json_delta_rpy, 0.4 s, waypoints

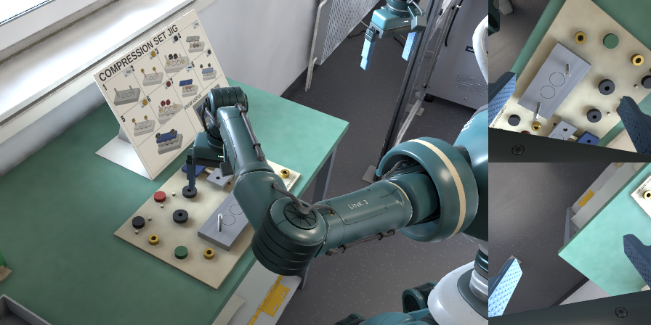R 416 17 326, 0 0 -100, 0 100 0, 110. L 298 486 192, 2 2 -100, 55 83 2, 110. Base. Camera -366 798 933, 65 -35 -67, -43 -90 5

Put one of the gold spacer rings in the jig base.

{"right": {"position": {"x": 0.1, "y": 0.0, "z": 0.4}}, "left": {"position": {"x": -21.3, "y": 35.2, "z": -60.1}, "rotation": {"roll": -1.1, "pitch": 1.3, "yaw": -22.5}}, "base": {"forward": -0.1, "left": 0.0, "turn_left": 0.0}}
